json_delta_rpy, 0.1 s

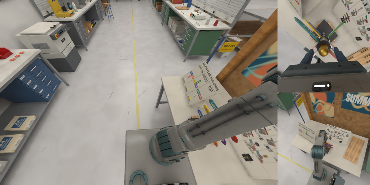R 203 -416 301, 0 1 -100, -63 -78 -1, 70. Base. Camera -2 145 834, 60 -3 -80, -6 -100 0

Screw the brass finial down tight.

{"arm": {"position": {"x": -2.7, "y": 5.4, "z": 18.4}, "grip": 0.67}}
